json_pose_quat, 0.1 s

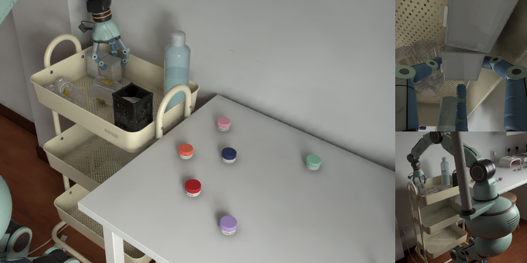R 593 57 42, 5 -19 -98, 92 -37 12, 60, tips 0 -39 147, 36 21 147, -29 17 145. Base. Camera -433 -831 821, 69 37 -62, 52 -85 6
{"arm": {"position": [0.593, 0.057, 0.042], "rotation": [0.094, 0.828, 0.551, -0.034], "gripper": 0.060, "thumb": [0.000, -0.039, 0.147], "index": [0.036, 0.021, 0.147], "middle": [-0.029, 0.017, 0.145]}, "base": [0.000, 0.000, 0.000]}

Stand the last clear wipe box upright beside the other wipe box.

{"arm": {"gripper": 0.071, "thumb": [0.000, -0.046, 0.147], "index": [0.041, 0.024, 0.147], "middle": [-0.036, 0.021, 0.146]}}
